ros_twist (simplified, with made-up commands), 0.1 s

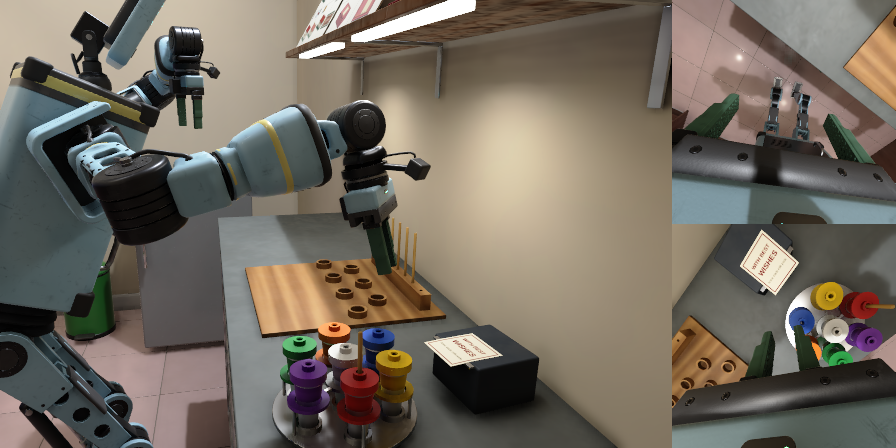R 356 -696 203, 16 -21 -96, -80 -59 0, 26. L 347 114 364, 0 0 -100, 0 -100 0, 110. Base. Camera -129 -1251 456, 56 79 -26, 82 -57 1

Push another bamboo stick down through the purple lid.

right_twist: {linear: {x: 0.195, y: 0.147, z: 0.002}, angular: {x: -0.01, y: 0.01, z: 0.48}}
right_gripper: {position: 0.026}
left_twist: {linear: {x: 0.000, y: 0.000, z: 0.000}, angular: {x: 0.00, y: 0.00, z: 0.00}}
left_gripper: {position: 0.110}
cmd_vel: {linear: {x: 0.000, y: 0.000}, angular: {z: 0.00}}
